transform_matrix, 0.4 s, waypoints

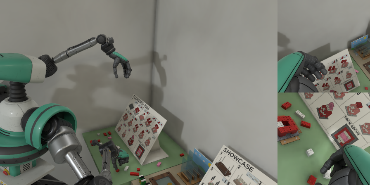R 353 -287 40, 2 1 -100, 100 -3 2, 10, tips 15 29 125, 15 64 126, 7 44 74, -10 40 66, -22 39 59. L 509 -197 500, -27 -22 -94, -82 57 10, 45, tips 15 -17 124, 21 -77 125, 4 -77 125, -13 -77 122, -28 -80 109. Base. Camera -427 -862 878, 79 47 -38, 52 -85 3
right matrix: 0.031 0.999 0.023 0.353 0.999 -0.032 0.014 -0.287 0.015 0.022 -1.000 0.040; gripper: 0.010; thumb: 0.015 0.029 0.125; index: 0.015 0.064 0.126; middle: 0.007 0.044 0.074; ring: -0.010 0.040 0.066; little: -0.022 0.039 0.059
left matrix: -0.507 -0.817 -0.274 0.509 -0.793 0.567 -0.222 -0.197 0.336 0.105 -0.936 0.500; gripper: 0.045; thumb: 0.015 -0.017 0.124; index: 0.021 -0.077 0.125; middle: 0.004 -0.077 0.125; ring: -0.013 -0.077 0.122; little: -0.028 -0.080 0.109
base: 0.000 0.000 0.000

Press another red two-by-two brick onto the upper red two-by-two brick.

right matrix: 0.067 0.998 0.015 0.352 0.998 -0.067 0.017 -0.278 0.018 0.014 -1.000 0.031; index: 0.015 0.065 0.126; middle: 0.006 0.044 0.074; ring: -0.010 0.040 0.065; little: -0.021 0.039 0.059
left matrix: -0.507 -0.817 -0.274 0.509 -0.793 0.567 -0.222 -0.197 0.337 0.105 -0.936 0.500; index: 0.021 -0.078 0.125; little: -0.028 -0.079 0.109
